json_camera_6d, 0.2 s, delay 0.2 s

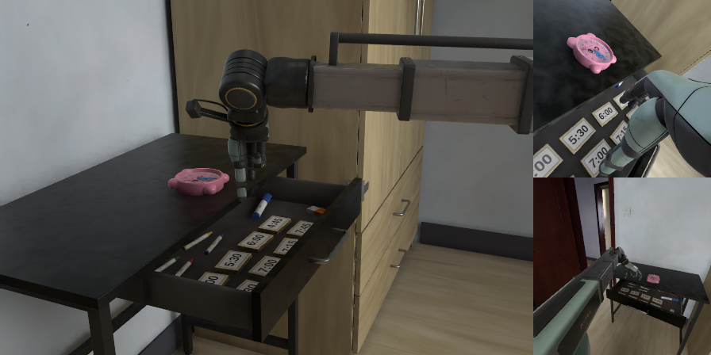R -40 11 1024, 2 94 33, 4 -33 94, 88, tips 15 -4 125, 24 100 126, 6 100 126, -10 40 65. Camera 521, -2 -94 -33
{"arm": {"position": [-0.040, 0.011, 1.024], "rotation": [-0.999, 0.001, 0.046, 0.043, -0.330, 0.943], "gripper": 0.088, "thumb": [0.015, -0.004, 0.125], "index": [0.024, 0.100, 0.126], "middle": [0.006, 0.100, 0.126], "ring": [-0.010, 0.040, 0.065]}}

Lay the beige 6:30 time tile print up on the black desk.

{"arm": {"position": [-0.021, 0.067, 0.967], "rotation": [-0.933, -0.101, 0.346, 0.360, -0.310, 0.880], "gripper": 0.085, "thumb": [0.015, 0.000, 0.125], "index": [0.024, 0.097, 0.126], "middle": [0.006, 0.097, 0.125], "ring": [-0.010, 0.040, 0.066]}}
